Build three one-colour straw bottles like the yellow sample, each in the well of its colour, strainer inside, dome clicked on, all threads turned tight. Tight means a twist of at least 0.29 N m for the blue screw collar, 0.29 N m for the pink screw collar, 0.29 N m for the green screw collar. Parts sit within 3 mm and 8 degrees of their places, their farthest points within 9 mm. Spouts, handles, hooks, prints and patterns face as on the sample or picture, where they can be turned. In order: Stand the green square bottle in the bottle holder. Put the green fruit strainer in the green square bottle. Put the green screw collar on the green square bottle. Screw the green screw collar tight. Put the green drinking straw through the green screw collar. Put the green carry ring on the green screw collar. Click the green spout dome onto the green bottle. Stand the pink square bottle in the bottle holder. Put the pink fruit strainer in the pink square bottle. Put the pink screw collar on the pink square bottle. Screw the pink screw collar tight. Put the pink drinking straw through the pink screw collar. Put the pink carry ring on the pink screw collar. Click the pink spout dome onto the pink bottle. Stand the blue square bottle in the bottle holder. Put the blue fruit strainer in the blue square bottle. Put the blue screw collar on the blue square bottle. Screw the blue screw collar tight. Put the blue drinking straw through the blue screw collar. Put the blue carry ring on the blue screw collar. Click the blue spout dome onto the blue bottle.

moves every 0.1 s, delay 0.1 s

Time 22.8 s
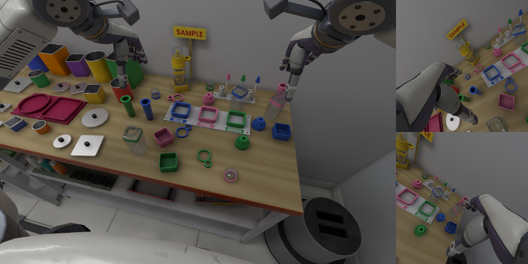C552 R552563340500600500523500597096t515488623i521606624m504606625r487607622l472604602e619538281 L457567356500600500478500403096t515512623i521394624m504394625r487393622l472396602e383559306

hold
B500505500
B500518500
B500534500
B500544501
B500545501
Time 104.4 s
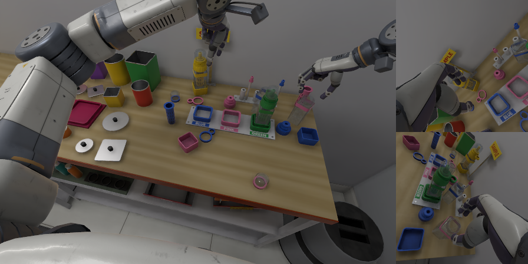C552 R596596370500600500417500556052t515513625i524580626m507580625r490540566l478539560e622547279 L509569380485599506465500406048t515485624i524422625m506421625r490460566l479461559e432546333

L444498518498489495500
L443498519498489494500
L443500519499488494500
L444502519499488495500
L451504516499490495500
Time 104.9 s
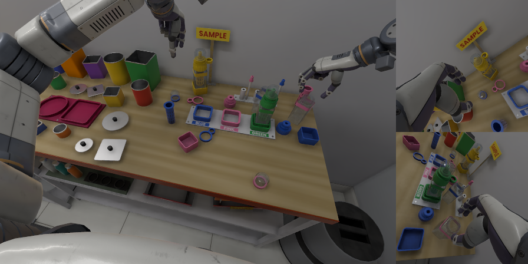C552 R596595370500600500417500556052t515513625i524580626m507580625r490540566l478539560e622547279 L480568389495600501484500401048t515485624i524422625m506421625r490460566l479461559e412548327

L461508513499492496500e476505487
L476508508500495498500
L489505504
L498502501500499500500
hold
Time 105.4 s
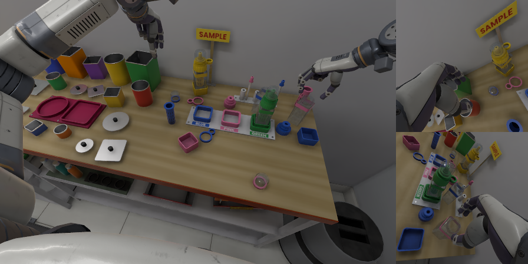C552 R596596370500600500417500556052t515513625i524580626m507580625r490540566l478539560e622547279 L466572394500600500494500400048t515485624i524422625m506421625r490460566l479461559e402551322

hold
R499510500500499500500t500505500i500495500m500495500
R499519500500498500500
R500521500t500505500i500495500m500495500
R501514501t500504500i500494500m500495500
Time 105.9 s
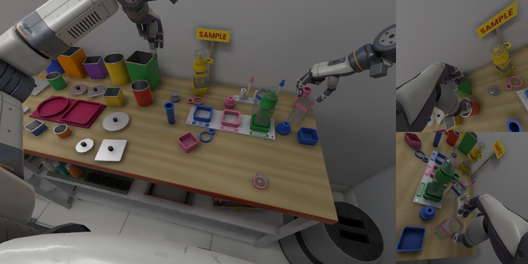C552 R596600370500600500416501555043t515517625i524576626m507576625r490540566l478539560e622549279 L466571394500600500495500400048t515485624i524422625m506421625r490460566l479461559e402551322

R500507500t500504500i500494500m500495500
Rt500504500i500494500m500495500
Rt500501500i500494500m500495500
Rt500502500i500498500m499500500
Rt501513497i499494498m500496498r500500499l501500499
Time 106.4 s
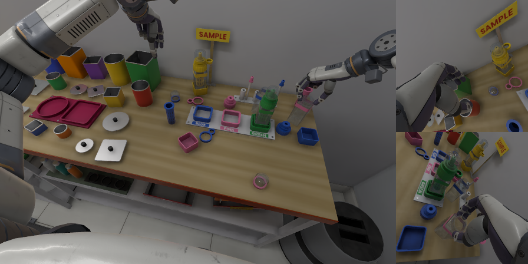C552 R596603370500600500416500554035t515519625i524569626m507570625r490540566l478539560e621551279 L466571394500600500495500400048t515485624i524422625m506421625r490460566l479461559e402551322

Rt502524494i498490497m500492497r500500497l501500497
Rt503530491i498486496m500488496
Ri498485496m499488496r500500497l501500497
Ri498484495m499486495r500500497
R500493500t503528491l500500498
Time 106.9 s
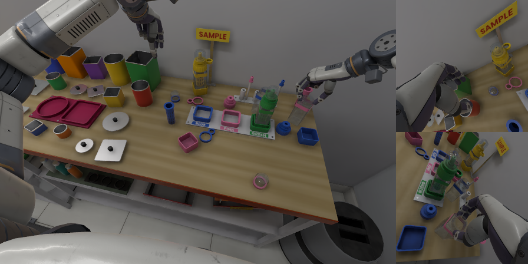C552 R596603370500600500416500554031t515523624i524569626m506570625r490540562l479539556e621551279 L466571394500600500495500400048t515485624i524422625m506421625r490460566l479461559e402551322

R499480500r500500497l500500498
R495466496e503483495
R488457488500501500500r500501497l500501498e507477490
R480455480e511476482
R473461474500502500500e513480478
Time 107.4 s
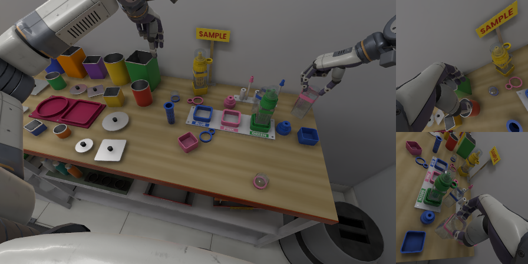C552 R592588367500600500417500555031t515523624i524569625m506569625r490540558l479540553e623544277 L466571394500600500495500400048t515485624i524422625m506421625r490460566l479461559e402550322

R467469471r500501498l500501498e512483479
R462477469e510487481
R457482469500501501500e507487485
R455486470500502500500r499502499
R452490471
